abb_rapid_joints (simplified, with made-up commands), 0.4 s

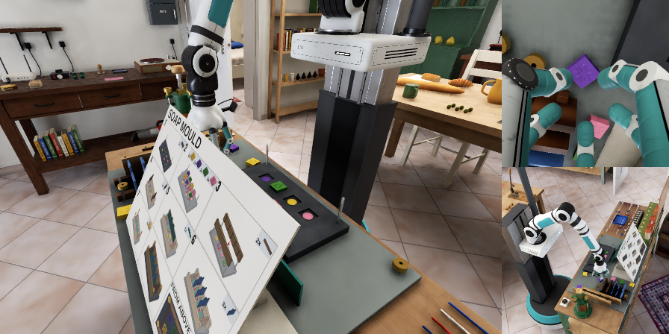R joints -6 49 106 1 26 -46, 559 55 92, -1 1 -100, 64 77 0, 49, tips 0 -32 146, 31 -10 147, 19 27 146, -19 27 146, -31 -10 146. Torso joints 781. Base. Camera 782 674 441, -43 -74 -52, -86 50 0
MoveAbsJ [-6.0,48.7,105.6,1.2,26.0,-45.5], v10, fine, tool0;
g_MoveTo 49.1;
Set_thumb [0.0,-32.3,146.4];
Set_index [30.5,-9.6,146.8];
Set_middle [19.0,26.6,146.4];
Set_ring [-19.0,26.5,146.3];
Set_little [-31.0,-10.4,146.3];
Set_torso [781.4];
Set_base [0.0,0.0,0.0];

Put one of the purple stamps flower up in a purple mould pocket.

MoveAbsJ [-6.2,51.2,104.6,0.8,24.0,-44.9], v50, fine, tool0;
g_MoveTo 48.8;
Set_thumb [0.0,-31.8,146.1];
Set_index [30.3,-9.8,146.4];
Set_middle [19.0,26.7,146.3];
Set_ring [-19.0,26.7,146.3];
Set_little [-31.1,-10.5,146.2];
Set_base [0.2,-0.1,0.0];
